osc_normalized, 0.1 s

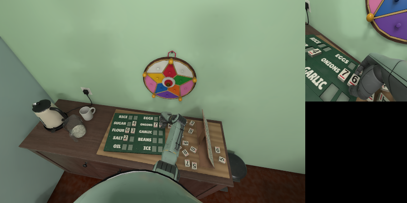R 636 -251 53, 6 25 -97, 98 -18 1, 22, tips 20 27 148, 20 83 150, 8 54 76, -14 52 67. Base. Head -16 49. Camera 105 -22 968, 63 -19 -75, -28 -96 0

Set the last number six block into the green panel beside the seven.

[0.000, 0.000, -0.009, 0.000, 0.000, 0.000, 0.88, 0.000, 0.000, 0.000, 0.000, 0.000, 0.000, 0.000, 0.000, 0.000, 0.000, 0.000, 0.000, 0.000, 0.000, 0.000, 0.000, 0.000]
